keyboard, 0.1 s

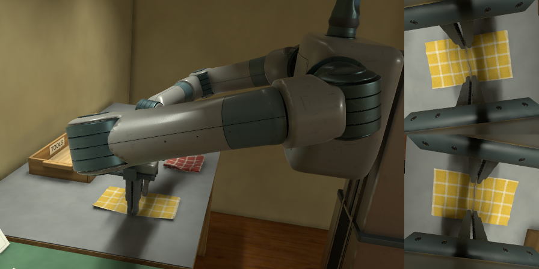R -129 589 1060, -1 99 -10, -99 0 13, 6. L -142 590 955, 1 100 8, 99 0 -13, 5. Base. Camera 604, 3 34 94, 99 -10 0

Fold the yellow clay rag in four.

R> a1 x2 L> a1 x1
